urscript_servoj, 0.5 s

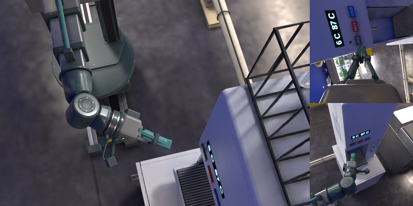R joints -1 95 83 34 63 -64 -163, 731 190 1136, 47 80 -38, -19 -33 -93, 0. Torso joints 685. Camera 953 113 2142, -32 7 -95, 23 97 0
servoj([-0.0139, 1.6516, 0.083, 0.034, 1.0915, -1.1088, -2.8400])
rq_move(255)
set_torso([0.685])

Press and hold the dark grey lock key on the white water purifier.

servoj([-0.1015, 1.6135, 0.101, 0.053, 1.0816, -1.0137, -2.8313])
